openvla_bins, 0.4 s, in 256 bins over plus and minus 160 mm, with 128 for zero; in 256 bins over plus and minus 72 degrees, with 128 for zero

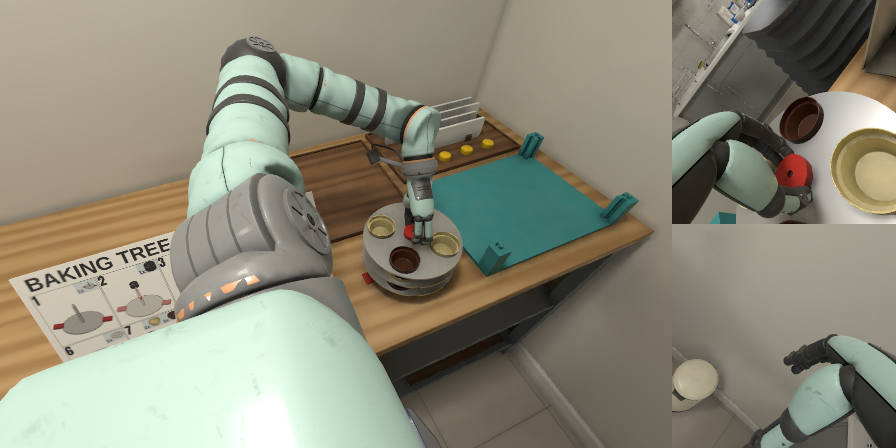R 581 461 -116, 3 65 76, 92 -31 23, 81, tips 13 -10 103, 18 89 104, 3 90 105. L 154 13 634, 2 66 75, -21 -73 65, 31, tips 13 -19 104, 17 -62 105, 3 -63 104. Base. Head 67 48. Camera 613, -2 -66 -75

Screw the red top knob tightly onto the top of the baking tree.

128 128 128 128 128 128 255 128 128 128 128 128 128 128 128 128 128 128 128 130 181 189 51 128 127 128 129 129 128 128 131 128 128 128 128 128 128
